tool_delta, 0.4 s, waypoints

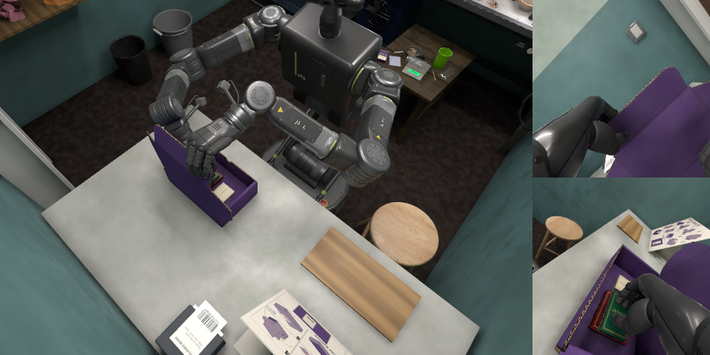R -165 892 550, 0 100 0, 73 0 -69, 16, tips 15 32 124, 21 62 125, 4 63 125, -12 63 122, -27 65 109. L -154 687 429, -36 84 -40, 68 53 50, 0, tips 16 -39 123, 21 -52 125, 2 -49 124, -12 -47 122, -28 -49 110. Base. Camera 1804, 2 86 51, 100 -2 0

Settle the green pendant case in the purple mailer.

R500499512500501500504t500497501i500500500m500499500r500500500 L501510500536493499500t505464479i497525487m503509495r502507496l501502499 B500500500
